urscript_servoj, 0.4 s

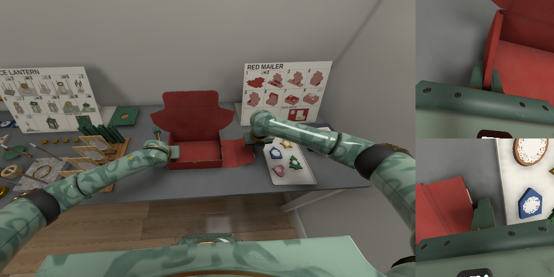R joints 62 40 -75 96 82 -105 89, 502 -244 22, 14 -17 -97, -2 -98 17, 0. L joints 44 35 -66 111 43 -94 95, 497 148 27, 55 1 -83, 0 -100 -1, 9. Torso joints 294. Base. Head -3 53. Camera 157 -4 571, 60 -3 -80, -5 -100 0
servoj([1.0743, 0.7038, -1.3035, 1.6777, 1.4242, -1.8275, 1.5447]) # right
rq_move(255) # right
servoj([0.7664, 0.6110, -1.1595, 1.9286, 0.7528, -1.6489, 1.6653]) # left
rq_move(234) # left
set_torso([0.294])
set_base([0.000, 0.000, 0.0000])
set_head([-0.0518, 0.9301])

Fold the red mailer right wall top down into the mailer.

servoj([1.0356, 0.7633, -1.2320, 1.7480, 1.4139, -1.6671, 1.4547]) # right
servoj([0.7544, 0.6103, -1.1693, 1.9224, 0.6976, -1.6204, 1.6750]) # left
rq_move(255) # left
set_base([0.000, 0.000, 0.0006])
